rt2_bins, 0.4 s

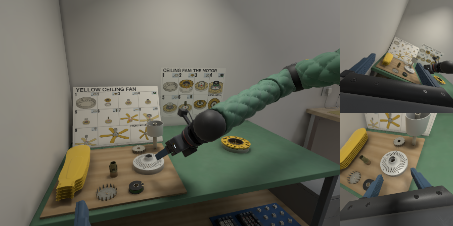R 682 -128 99, 74 1 -67, 2 -100 0, 76. L 508 285 213, 91 -41 8, -42 -89 20, 110. Base. Camera 277 292 416, 66 -69 -29, -72 -69 3

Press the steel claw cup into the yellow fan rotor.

0 145 205 125 128 132 163 79 128 128 128 128 128 128 0 128 128 128
